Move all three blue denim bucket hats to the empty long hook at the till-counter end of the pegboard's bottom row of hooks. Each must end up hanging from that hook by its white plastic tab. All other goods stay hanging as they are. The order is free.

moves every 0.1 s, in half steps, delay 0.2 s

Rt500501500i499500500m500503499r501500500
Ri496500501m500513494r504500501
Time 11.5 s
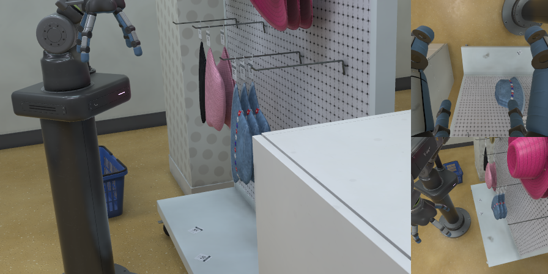C519 R436568624500600500549500587150t500414647i586500647m500586647r414500647e439513715

Rt500504501i486500504m500513493r514500504
Rt500504501i486500504m500513493r514500504
Rt500504501i486500503m500512492r514500503
Rt500504501i485500503m500512492r515500503
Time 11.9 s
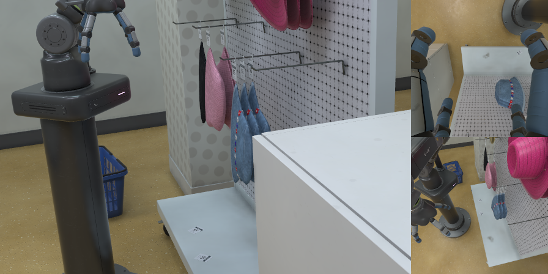C519 R436568624500600500549500587150t500417647i578500649m500597642r422500649e439513715

Rt500504501i485500502m500510493r515500502
Rt500504500i485500501m500509492r515500501
Rt500503500i485500500m500506494r515500500
Rt500504500i486500500r512500500
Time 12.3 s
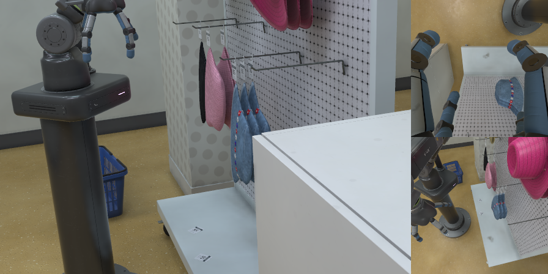C519 R436568624500600500549500587150t500422648i560500652m500610633r440500652e439513715

Rt500505500i486500499r510500499
Rt500506500i486500498r507500499
Rt500506500i486500498r506500499
Rt500506500i486500497r505500498
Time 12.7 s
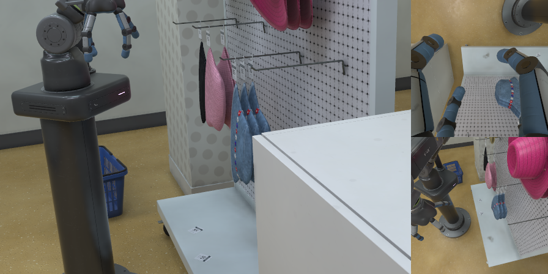C519 R436568624500600500549500587150t500428648i543500652m500614629r455500652e439513715

Rt500506499i486500496r504500498
Rt500506499i487500496r504500498e493494500
Rt500507499i487500495r504500498e483484501
Rt500506499i487500495r504500498e474476502
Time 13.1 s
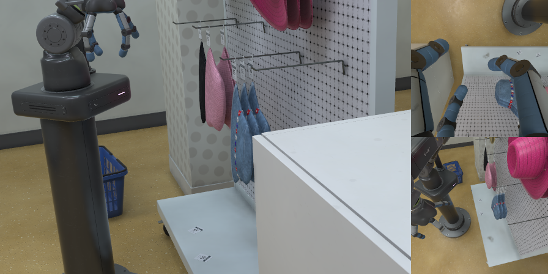C519 R436568624500600500549500587150t500436648i526500648m500614629r461500650e439513715

R501502502i488500494r504500498e472476504
R502514506497498500500i488500494e490488513
R507530515494496499500t500501500i489500494e504498528
R512554526489494499500i491500495e512504549
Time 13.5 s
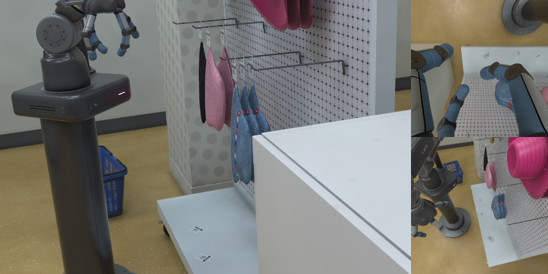C519 R436568624500600500549500587150t500442647i511500642m500614629r465500647e435510715

R518574534485492497500i491500496
R527592535476490495500i492500496
R533600530468488494500i492500496
R538590516461488495500i494500496
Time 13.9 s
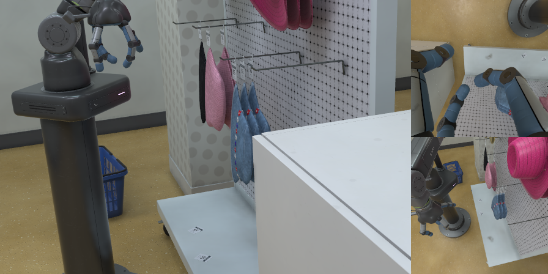C519 R439579628502600493545506589150t500443647i499500636m500614629r466500647e437509722

R538574504458488494500
R538554491456488496500
R538540484456490496500
R536524478455492494500
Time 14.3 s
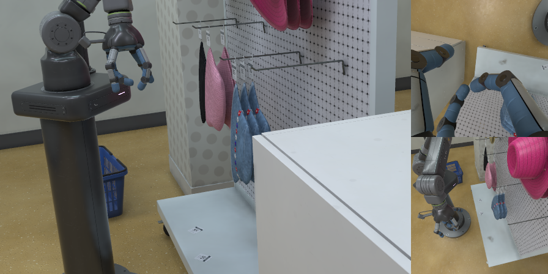C519 R446594630506595470539526589150t500443647i493500632m500614629r466500647e438511736

R535512476455492494500
R532500476455492494500
R532492476456492496500
R528488481459494496500e455460494
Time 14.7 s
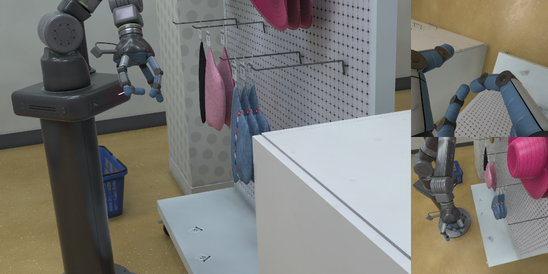C519 R452598625512583446535548581150t500443647i492500632m500614629r466500647e438513744

R526484485462494496500
R523482487464494495500
R524474489460496498500e402426419
R528464494456496496500e431454440
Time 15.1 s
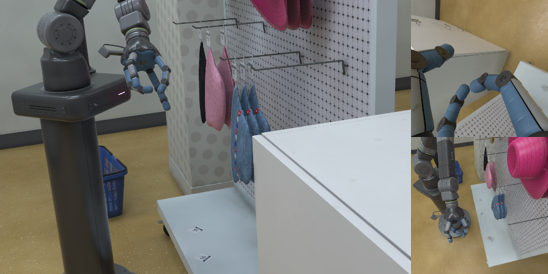C519 R458596621516567427533566568150t500443647i492500632m500614629r466500647e431507744

R534456502454494495500e476486478
R532456508454492495500
R531456517455492497500
R531460527454494500500e532520536
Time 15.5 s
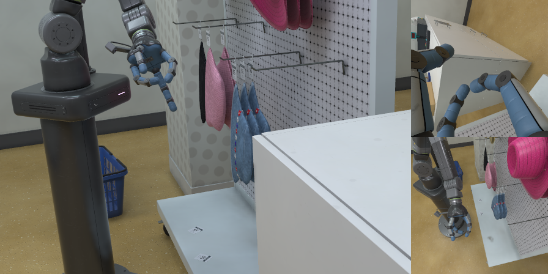C519 R463589620520545413533581549150t500443647i492500632m500614629r466500647e418497733

R530460540456494501500e543532556
R532464558455494504500e551546587
R534468580458492507500e551566622
R536476599460492510500e543588654
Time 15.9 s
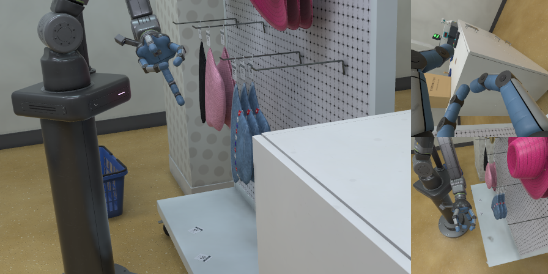C519 R468581625524520405531591527150t500443647i492500632m500614629r466500647e423500738

R535488612467492513500e519602669
R534498620475492514500e489608667
R529510624485490517500e459580637
R528522625493490518500
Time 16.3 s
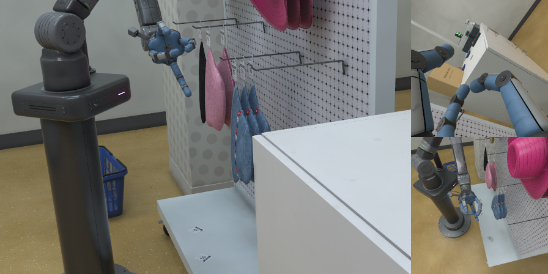C519 R475577643528499404524597506150t500443647i492500632m500614629r466500647e430514763

R525532622500488520500e428508560
R524542620506488521500e430472521
R521548615511486521500e442436477
R519552614514486522500e455418444
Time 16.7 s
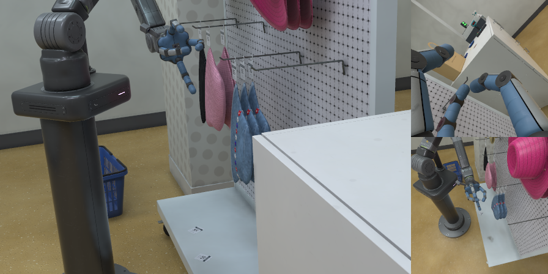C519 R480581666535499406512599504150t500443647i492500632m500614629r466500647e420524783

R518554612519484521500e464426440
R517554608520484520500e471446449
R515552595519486518500e481460459
R511544577518488517500e492470460
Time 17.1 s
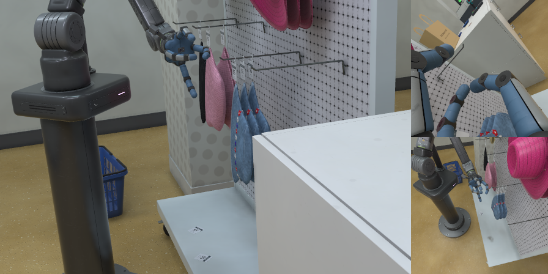C519 R484591687543513411498599513150t500443647i492500632m500614629r466500647e411512777

R508532557514490512500e501474462
R506522538510494507500e504480466
hold
hold
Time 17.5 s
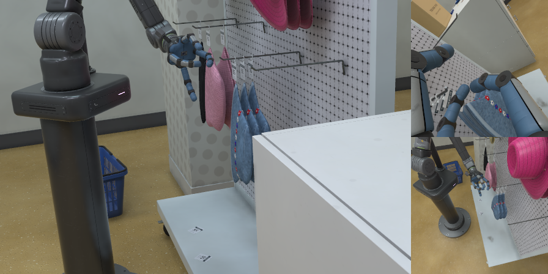C519 R486598700547526416488597523150t500443647i492500632m500614629r466500647e409506770

hold
R495506514504496502500e497490482
R492512526506490505500e494482469
R504516535508482507500e491480469
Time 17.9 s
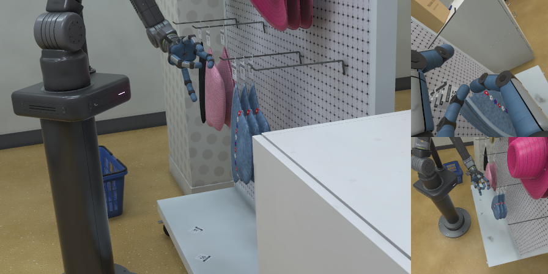C519 R486599702548528417487596524150t500443647i492500632m500614629r466500647e409505767

R523514533508474507500e494488482
R554510521505466504500e500500500
R576504510504460502500e508510514
R584502504503460500500e518514514
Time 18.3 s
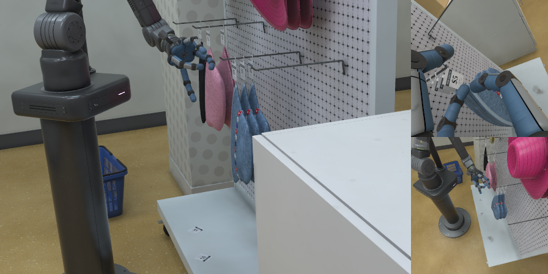C519 R488602708556533424480594527150t500443647i492500632m500614629r466500647e408502763

R575500503500464500500
R557500502500472500500
R540500500500480500500
R521500501
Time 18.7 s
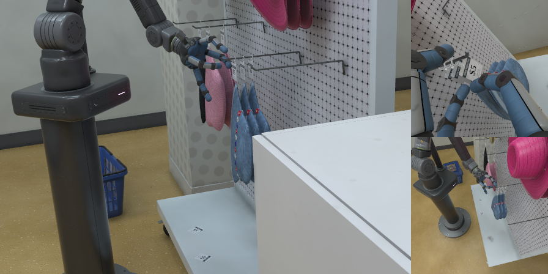C519 R503603709572534439474594522150t500443647i492500632m500614629r466500647e411504765

hold
hold
hold
R500498490
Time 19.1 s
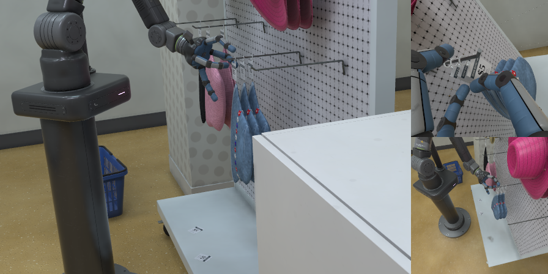C519 R507603709576534444472594520150t500443647i492500632m500614629r466500647e413504764

R500498480500502500500
R501498472
R505500471
R509500473
R510500477
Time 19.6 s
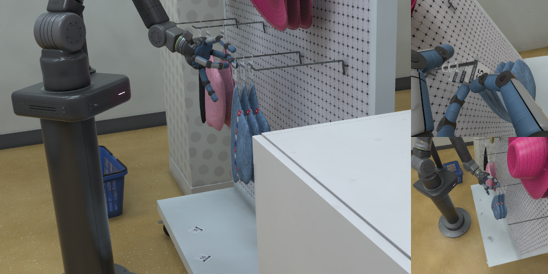C519 R507602707575534444472594521150t500443647i492500632m500614629r466500647e414504763

R506500485
hold
hold
hold
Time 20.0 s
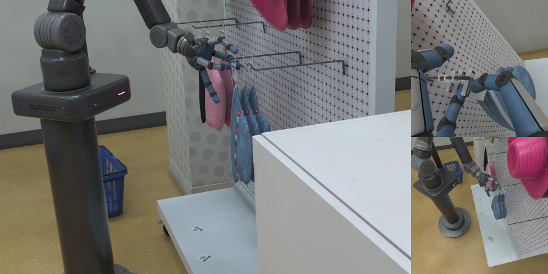C519 R508602702575534444472594521150t500443647i492500632m500614629r466500647e416504761

Rr508500500
Rr506500501
Rr506500501
Rr506500501
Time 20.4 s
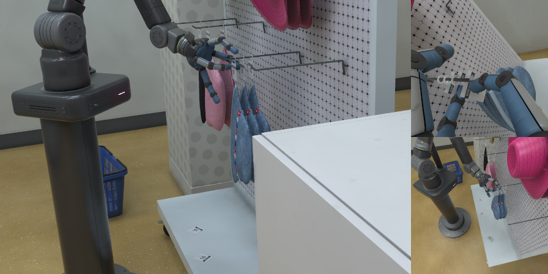C519 R508602702575534444472594521150t500443647i492500632m500614629r469500647e417504761

Rr506500501
Rr506500501
Rr506500501
Rr506500501
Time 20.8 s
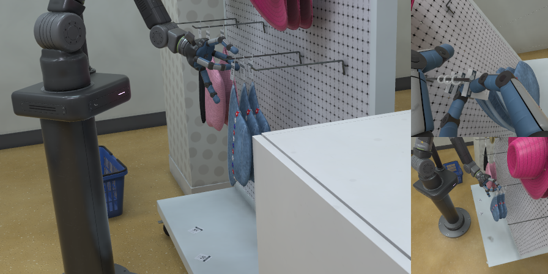C519 R508602702575534444472594521150t500443647i492500632m500614629r475500649e416504761

Rr506500500
Rr508500499
Ri499500500r511500497
Rr511500496
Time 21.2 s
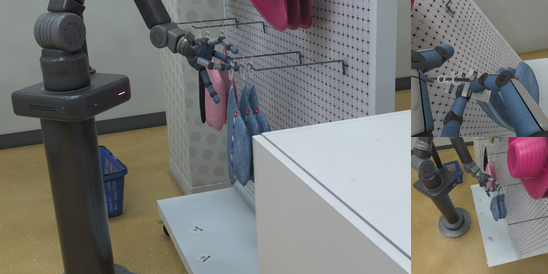C519 R508602702575534444472594521150t500443647i492500632m500614629r480500651e416504761

Ri498500500
hold
Ri497501499
Ri496501498
